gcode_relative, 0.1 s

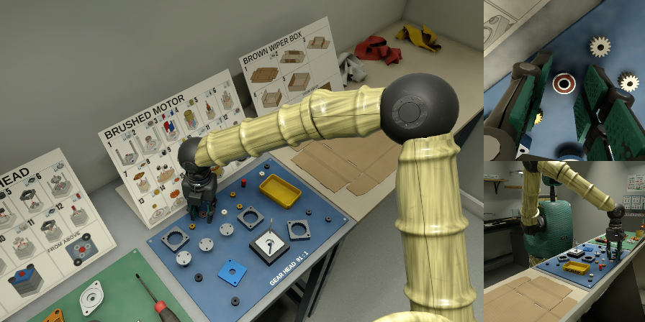R 700 0 22, 0 0 -100, -58 -82 0, 33. Camera 113 147 890, 61 -28 -74, -40 -92 1

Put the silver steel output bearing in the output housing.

G91 G1 X0.0 Y0.0 Z0.0 A0.0 B0.0 C0.0 S13.7
